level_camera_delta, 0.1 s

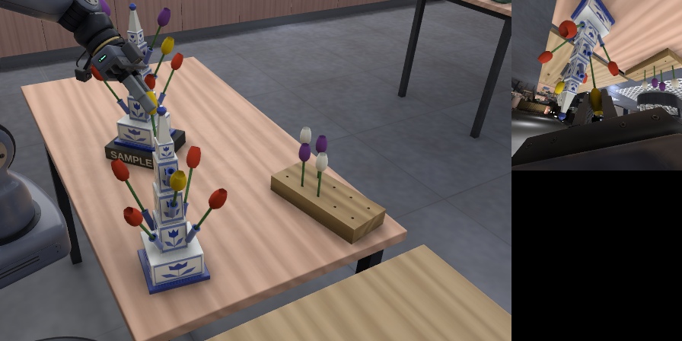R -184 439 867, 63 66 -41, 18 39 90, 19. Base. Camera 759, 2 56 83, 100 -3 0

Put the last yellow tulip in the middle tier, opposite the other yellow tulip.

R502503498500501500496 B500500500
